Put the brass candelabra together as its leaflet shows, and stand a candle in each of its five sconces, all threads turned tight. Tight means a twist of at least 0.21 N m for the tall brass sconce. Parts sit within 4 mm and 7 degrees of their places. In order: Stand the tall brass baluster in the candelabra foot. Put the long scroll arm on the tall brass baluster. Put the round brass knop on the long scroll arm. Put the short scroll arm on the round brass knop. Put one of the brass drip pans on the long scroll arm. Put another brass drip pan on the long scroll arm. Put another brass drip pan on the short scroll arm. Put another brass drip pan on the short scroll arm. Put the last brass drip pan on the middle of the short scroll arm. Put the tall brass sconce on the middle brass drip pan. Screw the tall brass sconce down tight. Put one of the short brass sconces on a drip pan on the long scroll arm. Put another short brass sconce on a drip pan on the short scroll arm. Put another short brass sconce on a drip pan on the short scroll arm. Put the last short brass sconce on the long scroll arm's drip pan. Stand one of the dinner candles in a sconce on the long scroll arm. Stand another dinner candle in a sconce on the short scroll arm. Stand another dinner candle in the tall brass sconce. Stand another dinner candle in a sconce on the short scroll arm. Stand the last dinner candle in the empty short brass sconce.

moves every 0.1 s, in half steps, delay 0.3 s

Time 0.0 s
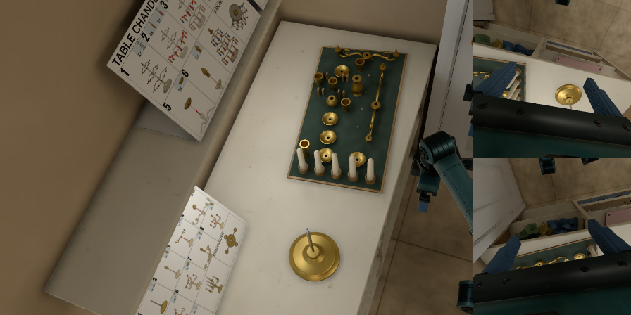C558 R597837460500600500465500406110e655798506 L554827403500600499465500407110e584792338

hold
R500496500 L500496500
R500488500e500488500 L500488500e500488500
R500478500e500476500 L500478500e500476500
R500468500e500466500 L500468500e500466500
R500458500e500460500 L500458500e500462500
R500450500e498456498 L500450500e502458502
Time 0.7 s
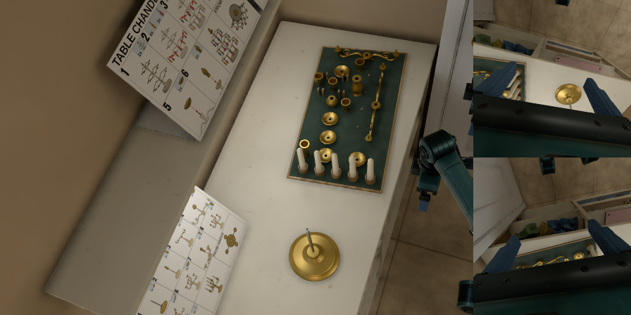C558 R597835460500600500465500406110e655798506 L554825403500600499464500407110e584791338

R500452500e498458498 L500452500e502458502
R500458500e500460500 L500458500e500460500
R500460500e500460500 L500460500e500460500
R500460500e500460500 L500460500e500460500
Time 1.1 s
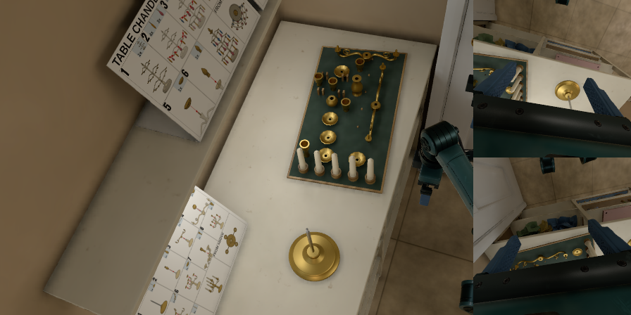C558 R596825460500600500465500406110e655789505 L554815403500600499465500407110e584782338

R500462500e500460500 L500462500e500460500
R500460500e500460500 L500462500e500460500
R500458500e500460500 L500458500e500460500
R500462500e500460500 L500460500e500460500
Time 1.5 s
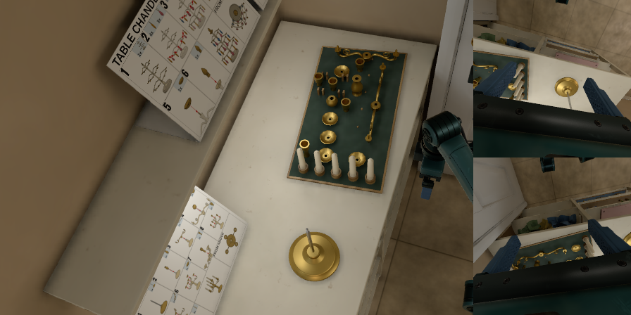C558 R597816460500600500465500406110e655780505 L554806403500600499465500407110e585773338

R500462500e500460500 L500462500e498460500
R500460500e500460500 L500462500e498460500
R500460500e500460502 L500460500e500460500
R500460500e500460500 L500460500e500458500
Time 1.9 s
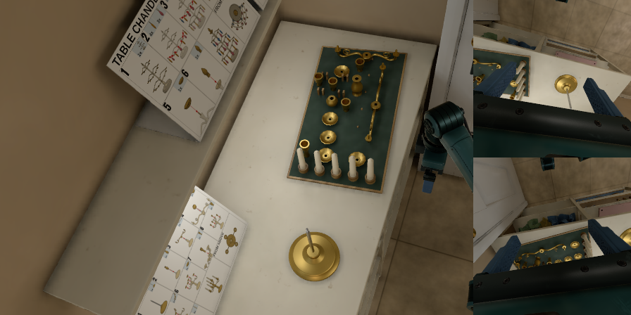C558 R597809460500600500465500406110e655771505 L554798403500600499465500407110e585764338

R500460500e500460500 L500460500e500458500
R500460500e500460500 L500460500e500460500
R500462500e500460500 L500460500e500460500
R500464500e500460500 L500464500e500460498
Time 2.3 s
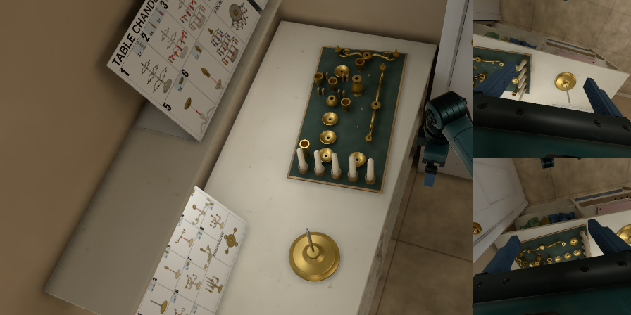C558 R597800460500600500465500406110e655762505 L554790403500600499465500406110e584755338

R500470500e502462502 L500472500e499460496
R500480500e502474502 L500480500e499472496
hold
hold
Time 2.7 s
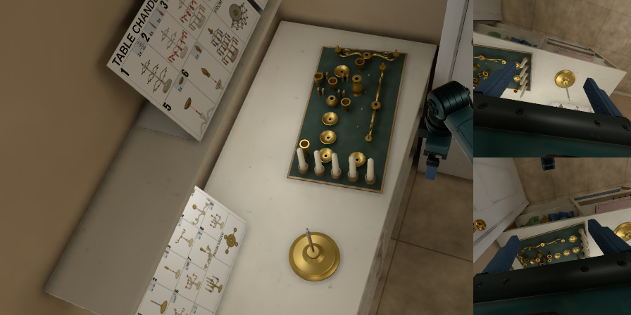C558 R597790460500600500465500406110e655753505 L554780404500600499464500407110e585747338

hold
hold
hold
B503501504
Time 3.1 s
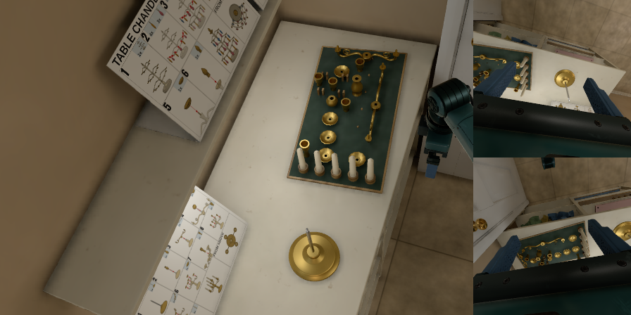C558 R596789460500600500465500406110e655750506 L554779403500600499465500406110e584743338

B511504517
B522508535
B532512550
B538515559
B539516562
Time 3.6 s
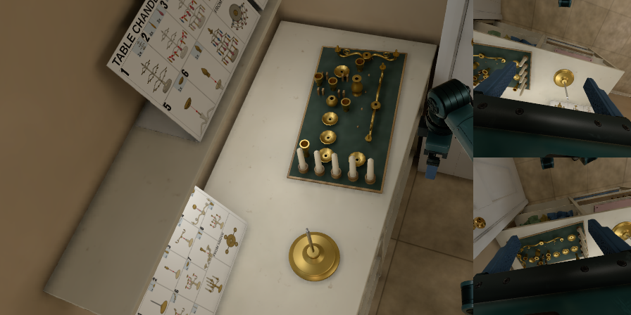C558 R594788459499600500467500406110e651750506 L553778402500600499466499406110e584743336

B536514558
B530511548
B521508534
B510504516
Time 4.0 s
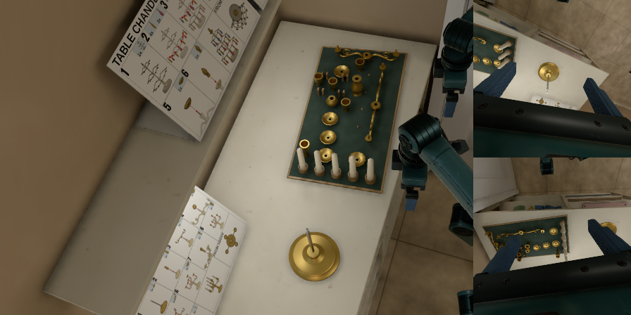C558 R567789446500600500483500401110e616750502 L536779383501600499483500401110e578743324

B507501510
B514500521
B526501540
B537503554
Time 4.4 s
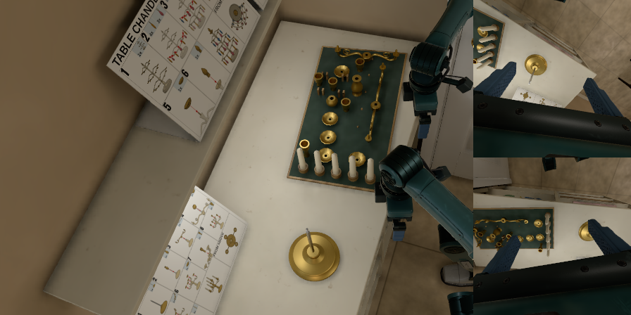C558 R551789436500600500494500400110e594750497 L527779369501600500494500400110e576743315

B543504561
B543504562
B537503555
B528502542
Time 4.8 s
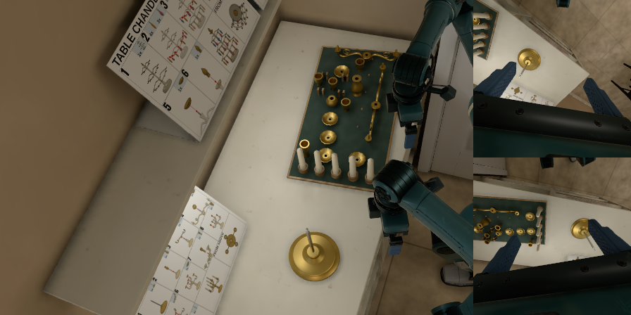C558 R538789428499600500505500400110e573750492 L521779359500600499504499400110e575743310

B517501525
hold
hold
hold
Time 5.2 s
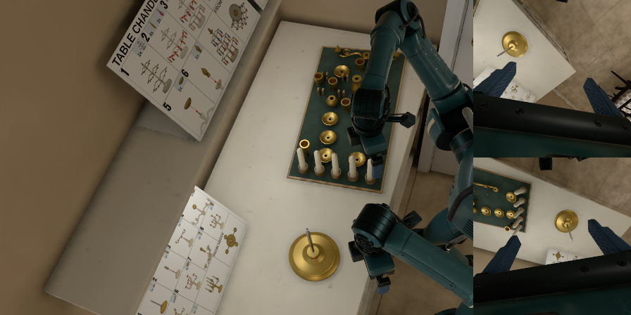C558 R516789411500600500521500402110e541750481 L512779340501600500521500402110e573743301

hold
hold
hold
hold
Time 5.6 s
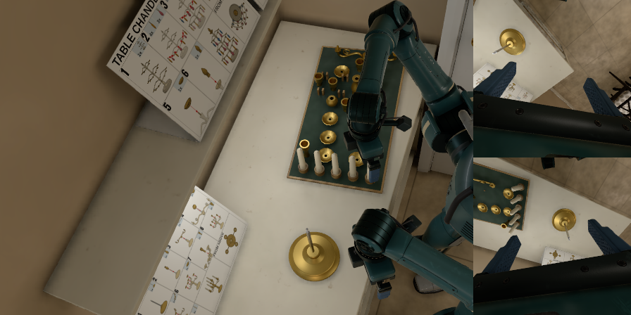C558 R515789409500600500523500403110e539750479 L512778339501600500522500403110e573743301

R493502513500512498500
R482508525500528498460
R470518541501544496460
R466526552499554494460
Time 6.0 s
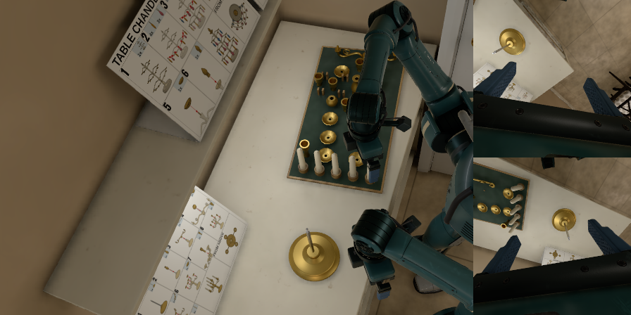C558 R515789409500600500523500403110e539750479 L512779339501600500522500403110e573743301

R465530558499562494460
R465534558499564494461e497538542
R467536556499564494500e490550545
R469536557497564493500
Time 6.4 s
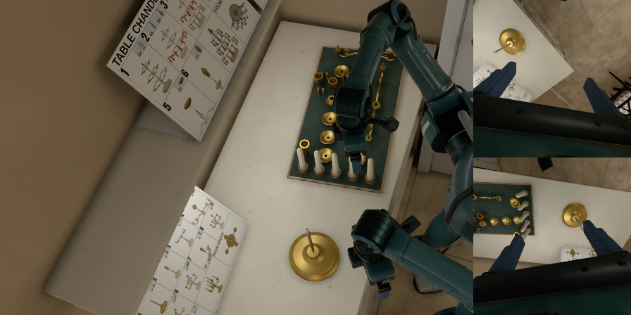C558 R509792417503600499492500400091e539754485 L512779339501600500522500403110e573743301

R471536557497564495500e504548546
R475536556497564497500e506552544
R477538556495564497500e511552543
R477538556495566497500e513556542
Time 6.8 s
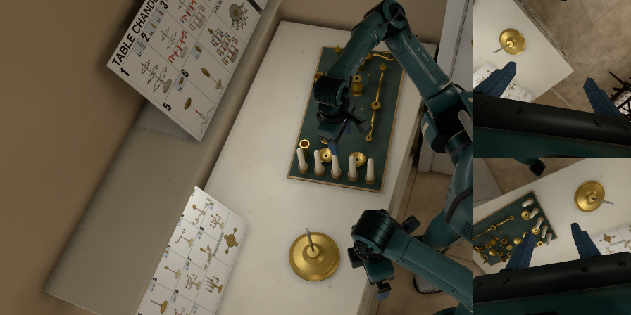C558 R502800430507600495446500416055e538763494 L512779339501600500522500403110e573743301

R479536555495566497500e516558540
R482538553495564497500
R486538554494564499500
R487538557494564501500
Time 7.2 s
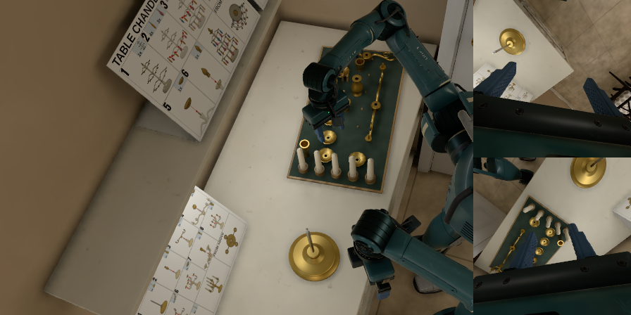C558 R497807441506599489415499447052e540775504 L512779339501600500522500403110e573743301

R489538557494564501500
R490538555496564501500
R492538556496564501500
R496538556496564501500
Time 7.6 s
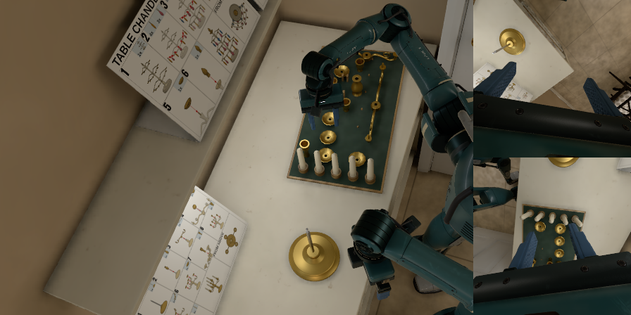C558 R493817455499598481400499500052e546788513 L512779339501600500522500403110e573743301

R499538557495566503500
R501540558495566505500
R503540558495564505500
R506540557497564503500e548554507
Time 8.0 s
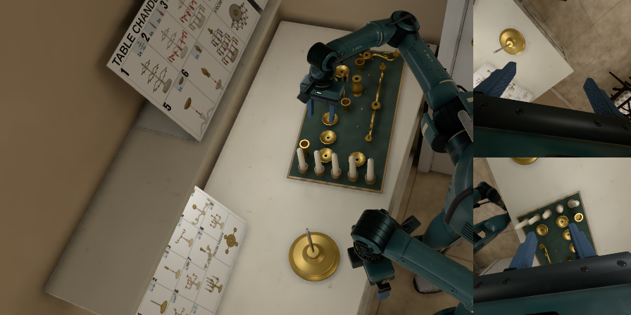C558 R491824466490597480409500542052e554802518 L512779339501600500522500403110e573743301

R509540559497566503500e551546503
R513540560499566506500
R515538559499564506500
R517540559499564506500
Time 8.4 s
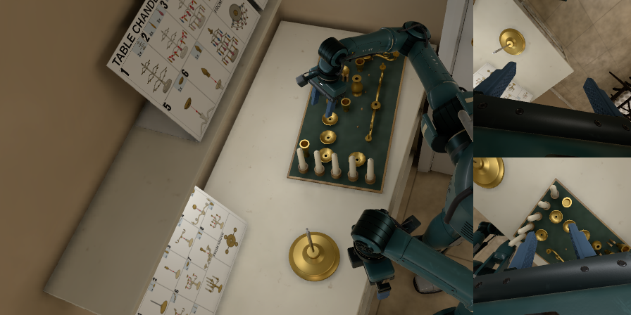C558 R491833479477596483441500581052e563817520 L512779339501600500522500403110e573743301

R521540560501564506500
R525540561503564507500
R529540562503566505500
R532540560503566505500
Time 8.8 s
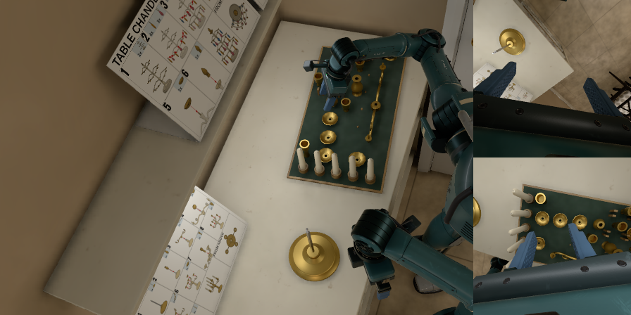C558 R495843494467594497493501600052e575826520 L512779339501600500522500403110e573743301

R535540561503564505500e542524487
R539542562503564505500e540526484
R542542561505566505500e541508489
R546542560505566503500e543494493
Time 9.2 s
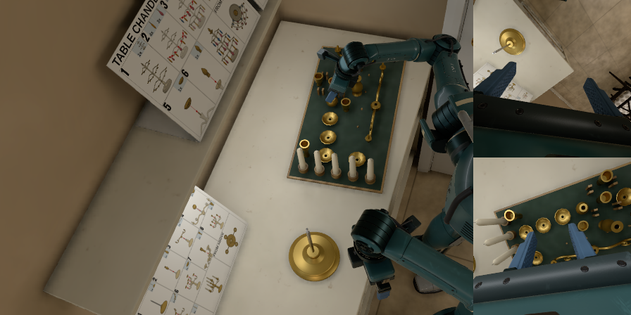C558 R501851508466593516542500591052e586832517 L512779339501600500522500403110e573743301

R550542558505564503500e532492493
R550542558506562501500e530486496
R546538551506556501500e523486499
R540534542506546501500e516484500
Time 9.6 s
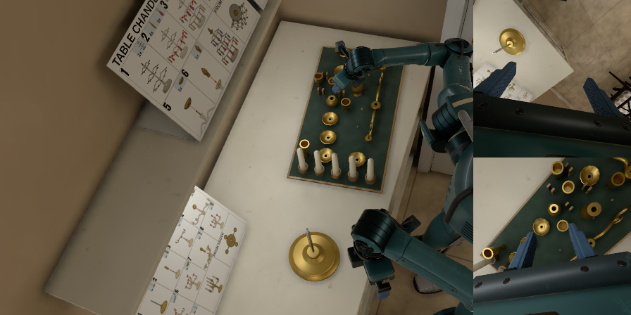C558 R510861521475591533580500560052e595834515 L512779339501600500522500403110e573743301

R531526534504534501500e512480503
R521520523502522500500
R510510510502510498500
R503502503
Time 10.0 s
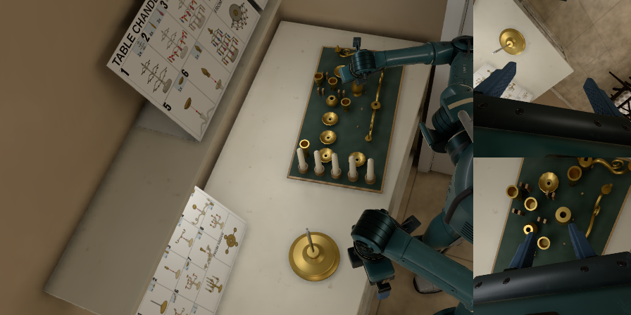C558 R519868532488589544597501525052e600832514 L512779339501600500522500403110e573743301

R500500500500500500500
hold
R500504502
R500522508
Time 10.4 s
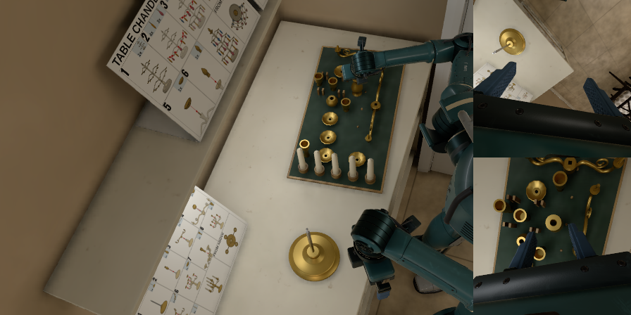C558 R523872536495588547599500512052e601830515 L512779339501600500522500403110e573743301

R500540516
R500546520
R500542520e501510496
R499530514e500506498
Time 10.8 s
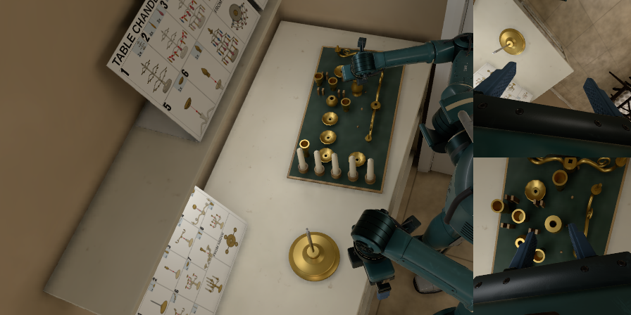C558 R523874537494588547599500512052e601830514 L512779339501600500522500403110e573743301

R498520510e500502500
R499514506
R499510506
R499506504
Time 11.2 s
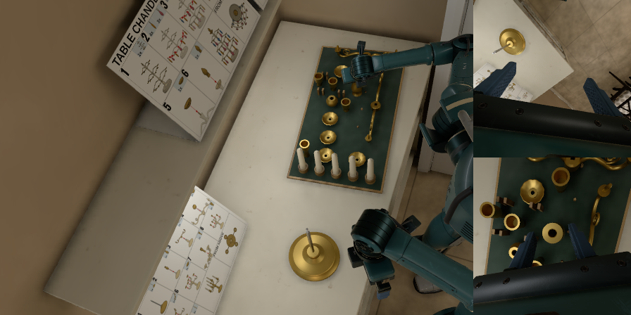C558 R523883541494588547599500512052e601831514 L512779339501600500522499403110e573743301

hold
hold
R500500500498500500460
R500500500498500500460
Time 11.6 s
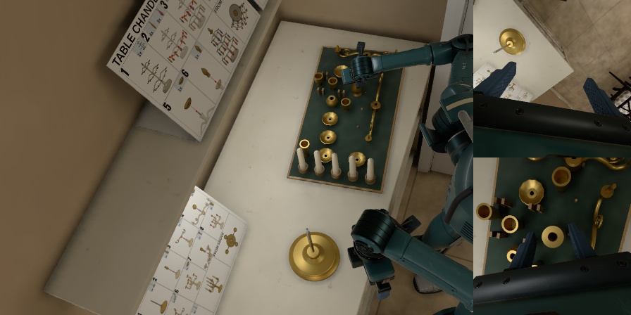C558 R523885542494588547599500512052e601831514 L512779339501600500522500403110e573743301

R500500500500500500460
R500500500500500500460
R500500500500500500467
hold
hold
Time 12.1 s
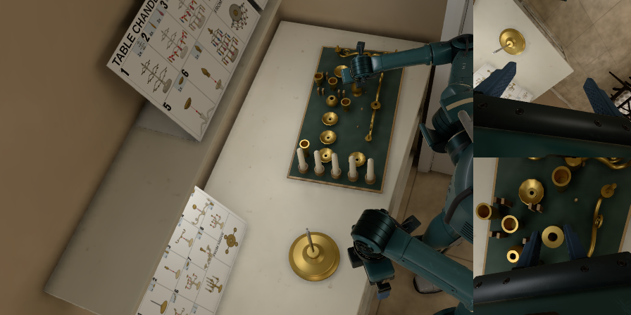C558 R523885542495589546599500512033e601831514 L512779339501600500522500403110e573743301

hold
R500478498
R497452493500498500500
R482424478502490500500e493492505
R467410456502482500500e479490510
R454412439500474500500e468490513
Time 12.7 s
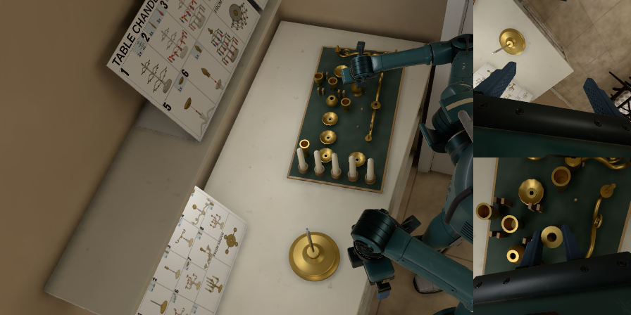C558 R523885542495589546599500512030e601830514 L512779339501600500522499403110e573743301

R445422424500468500500
R441432415500466500500
R441440409500464500500
R442444403502462502500e433478514
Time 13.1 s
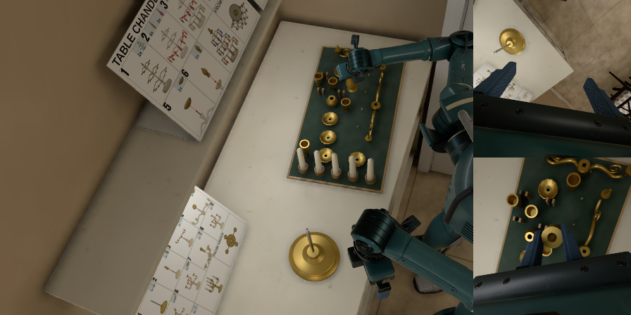C558 R517867533489589545597500524029e597828516 L512779339501600500522499403110e573743301

R442448401502462502500e429472513
R445454399500462500500e420466509
R448458396500460500500
R450458393500460500500
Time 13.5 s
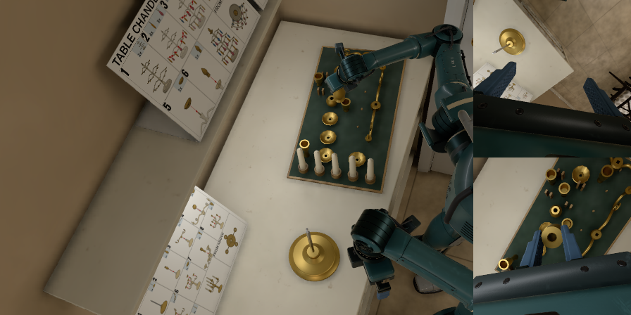C558 R504853513477588540587500549029e584823520 L512779339501600500522499403110e573743301

R453460391500460500500
R455462389500460502500
R458464388500458502500
R460464385500458500500
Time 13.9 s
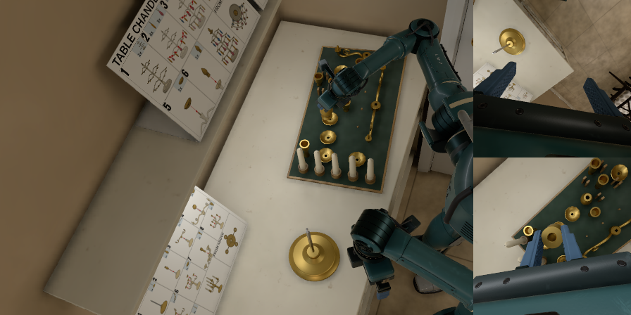C558 R494845493467588533571500570029e566814521 L511779339501600500522499403110e573743301

R463466383500460500500
R465468381500460502500e424444456
R469470382500458502500e431442450
R473470381500458502500
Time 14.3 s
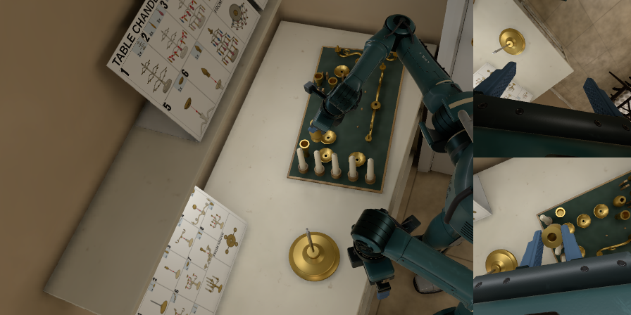C558 R484837465458589520543500590029e548802516 L512779339501600500522499403110e573743301

R476472380500458500500
R481474377500458500500
R482476377498460502500e445464432
R486478378498460502500e451466427
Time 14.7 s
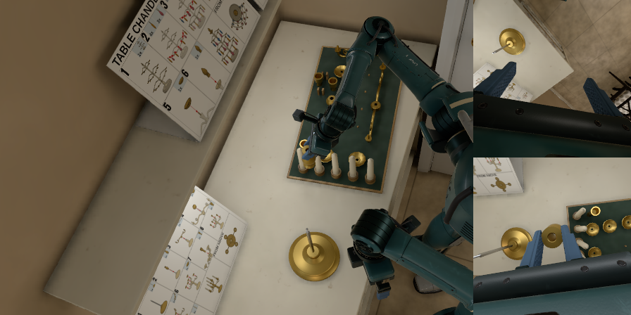C558 R478831439454588507513499599029e532790505 L512779339501600500522499403110e573743301

R489480383500460502500e455474428
R493484394500464502500e462482434
R495488411498472502500e471488444
R498494436498480500500e481494459
